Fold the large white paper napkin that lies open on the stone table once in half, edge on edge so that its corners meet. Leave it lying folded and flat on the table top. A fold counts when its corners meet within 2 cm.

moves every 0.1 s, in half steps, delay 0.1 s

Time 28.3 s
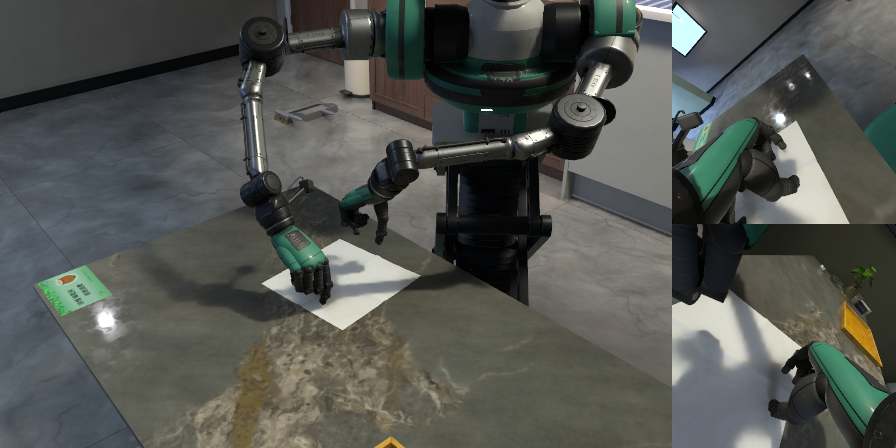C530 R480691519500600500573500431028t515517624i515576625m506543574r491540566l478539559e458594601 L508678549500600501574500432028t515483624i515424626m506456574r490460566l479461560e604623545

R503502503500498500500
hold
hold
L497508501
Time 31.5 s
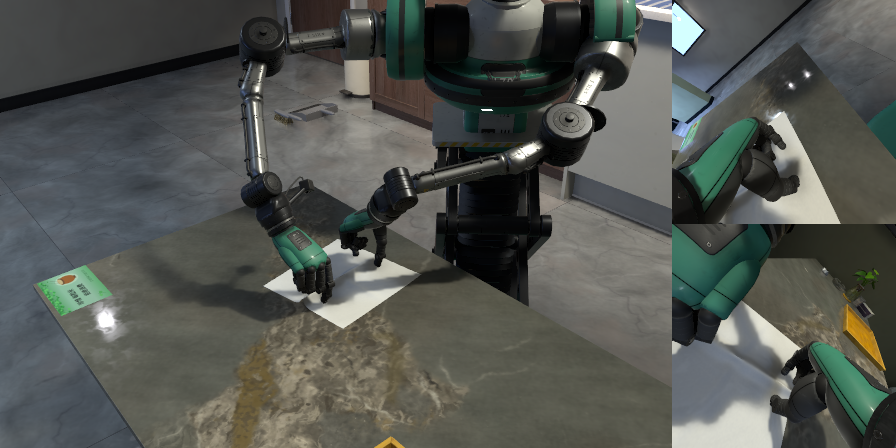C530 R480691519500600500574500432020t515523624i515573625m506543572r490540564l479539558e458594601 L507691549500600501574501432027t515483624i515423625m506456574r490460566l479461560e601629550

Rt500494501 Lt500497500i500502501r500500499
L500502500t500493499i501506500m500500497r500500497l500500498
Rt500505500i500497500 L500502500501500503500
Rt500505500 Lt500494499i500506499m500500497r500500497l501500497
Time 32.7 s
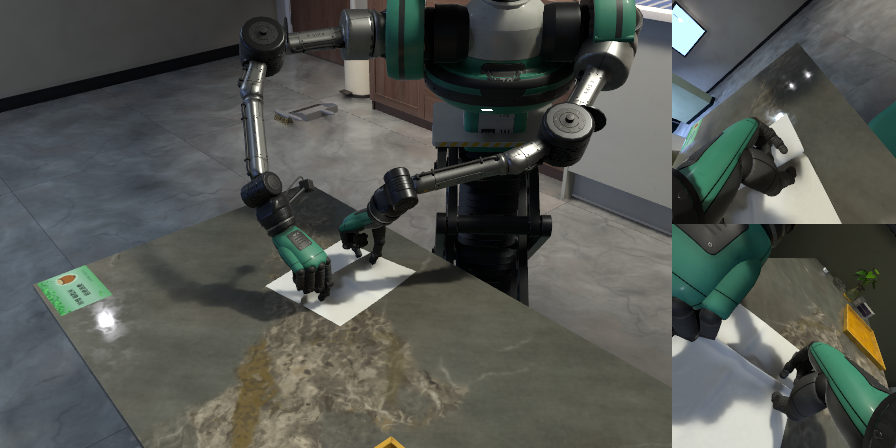C530 R480691519500600500574500433011t515528623i516566624m506543568r490540561l479539555e458594601 L507692550499600501574501432011t515470623i515432625m506456566r490459559l479460554e602629550

Ri499500500m500501500 Lm500501503r500500502
R500502500t500499501i499501501m500500502r500500501l500500501 Li500500501m500501503r500500503l500501502
R500502500498500499500m500500503r500500502l500499502 L503502499500500500500t500502501m500500503l501501502
Rm500500504r500500503l500499503 Li500499500m500500503r500500502l501501502
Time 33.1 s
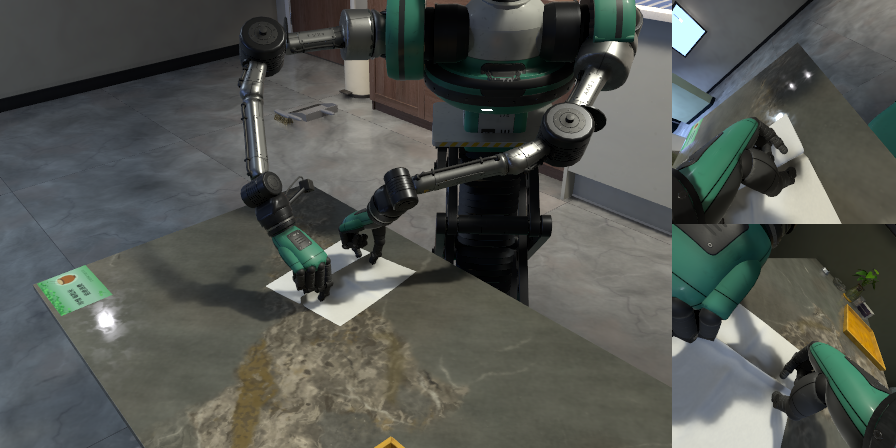C530 R480691519500600500574500433011t515529624i516565624m506544567r490541560l479540554e458594601 L507692550499600501574501432011t515471623i515433625m506457568r490459560l478460555e602629550

Ri500499500 Lt500500501i500501500r500500502
Rt500503499i500496499 L500504500t500496499i500504499l500500501
Rt500506499i500494499m500500499r499500499l501500499 Lt500494499i500507499m500499499r500500499l500499499
Rm500500497r499500497l501501498 Lt500494499m500500497r500500497l500499498
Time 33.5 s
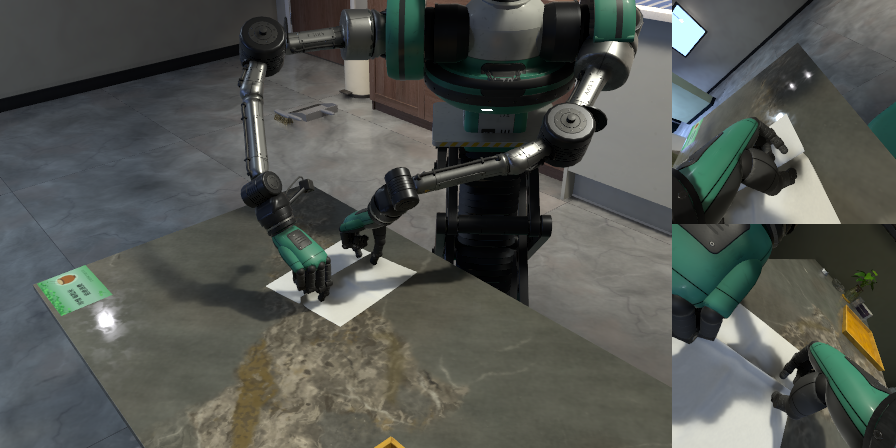C530 R480691519501600499574499433011t515528624i515566625m506544571r490541563l478539557e458594601 L507691549499600501574502432012t515472624i515432625m506457571r490459563l479461557e602629550

Lt500495499m500500497
Rt500503499i500497499m500500497r500501498l500500498 Lt500496499i500503499m500500497r500500497l500499498
Rt500501500i500498500r500501498l500500498 Lr500499498l500499498
Rt500499500i500500501m500500499r500501499l500500499 Li500502500m500499498r500499498
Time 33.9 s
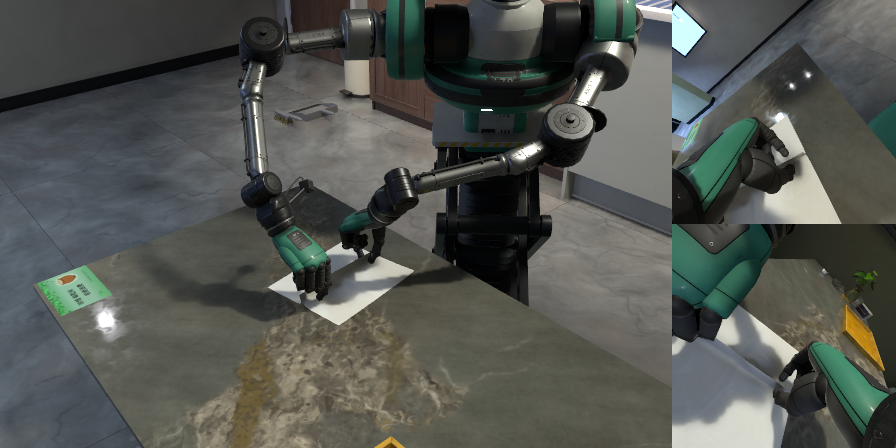C530 R480691519501600499574499433003t515534623i516560624m507544567r490541560l479540555e458594601 L507692550499600501574501432003t515466623i515438624m507456568r490459560l478460555e602629550

Rt500498501m500500501r500500501l500500501
Rm500500502r500499502 Lt500499500i500502500
R499502502501500498500m500500503r500499503l501500502 L501502498502500501500t500500501i500501500
Rt500503500i500498500m500500503 Lt500497500i500503499
R500504500t500507498i501494498m500500501r500500501 Lt501493498i501507498m500500499r500499499l500500499
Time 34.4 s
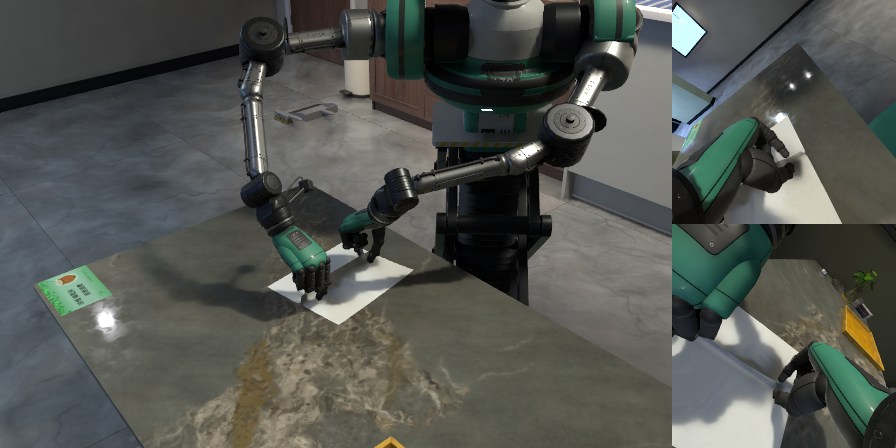C530 R480691519501600499574498432003t515533624i516559625m507544568r490541561l478540555e458594601 L507692550499600502574502432001t515464623i516440624m507456566r490458559l478459553e602629550

R500504500500500500500t501510497i502490496m500500497r500501497l500501498 L500504500t500493498i501507498m500500498r500499498
Rt501509498 Ll500499498
Ri501495499m500500497l500500498
Rt500505499m500500497r500501497l500501498 Lt500496499i500504499m500499499
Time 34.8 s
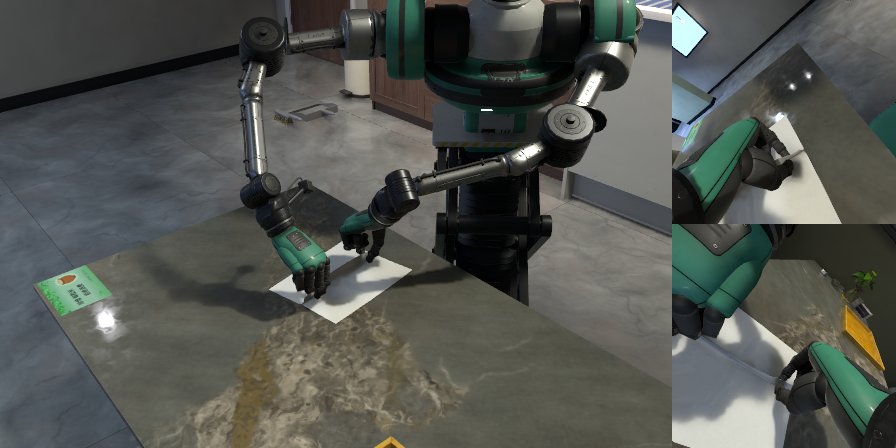C530 R480692519502600499574498432000t516540622i517554623m507544567r490542560l478541554e458594601 L507692549499600502574502432000t516460622i517445623m507456564r490457557l478459552e602629550

Rl500501498 Lr499500499
Rt500506498i500493498m500501498r500501498l500501498
Rm500501498r500501498 Lt500495499i501504499
hold
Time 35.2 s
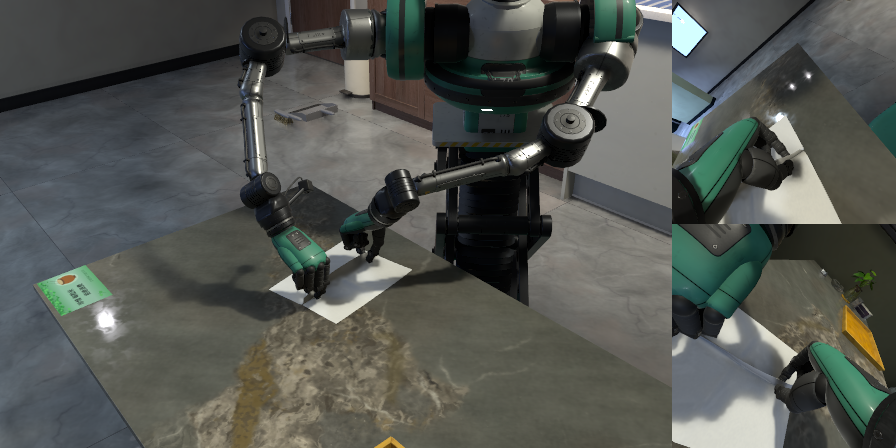C530 R480691519502600499574498432000t515540623i516554624m507545563r490543556l478542551e458594601 L507692549499600502574502432000t516460622i516445623m507455563r489457556l478458551e602629550

R500500500t501510496i502490496 L499500502t500492497i501507497
R500498500t502515495i503486494 L499498502t501487495i502512495
R500492500t502516494i503485493e500490500 L500492500t501486495i502513495
R500480500e500484500 L500482500
R500472500i502484493e499480510 L502472501i502514495
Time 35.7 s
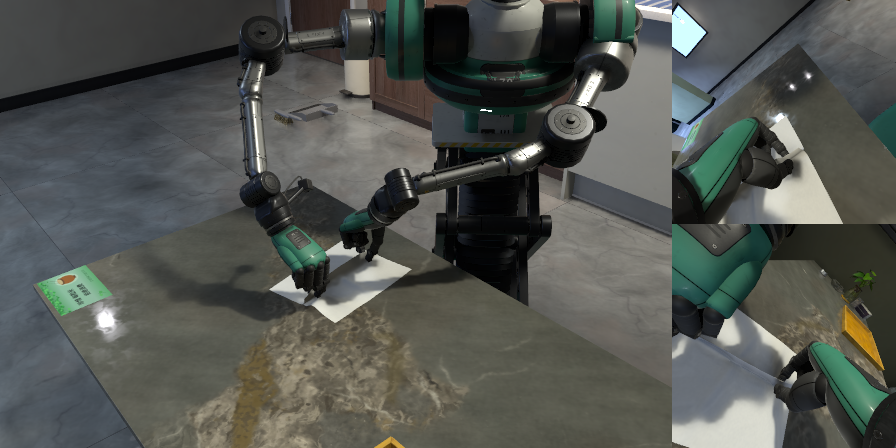C530 R480691519502600499574498432000t516540623i518554624m507545563r490543556l478542551e458594601 L507691549499600502573502432000t516459623i516445624m507455563r489457556l478458551e602629550

R500464500 L502464501t501486494
R502464501i500484493 L502464501i503515494
R500470500 L500470500t502485494
R500480500t503515494 L500480500
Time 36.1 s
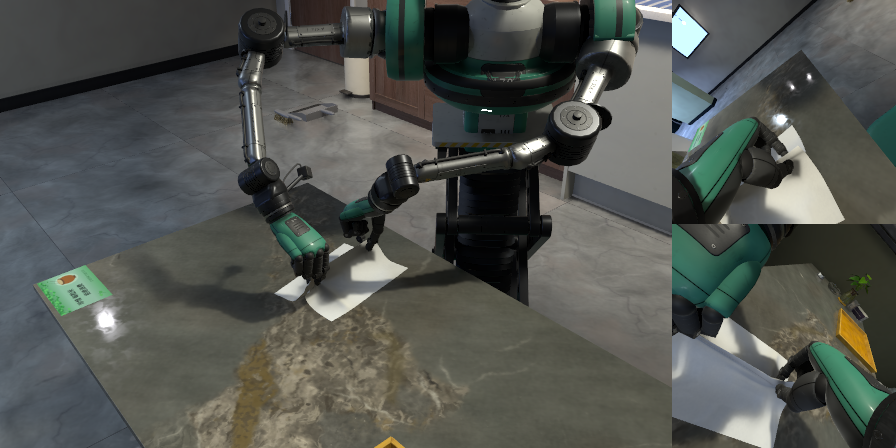C530 R480684519501600499574498432000t514541623i520553624m507545563r490543556l478542551e457590604 L507685549499600502574502432000t516459623i516445624m507455563r489457556l478458551e604627547

L500490500t501485494
R500496500 L500496500
hold
hold
hold
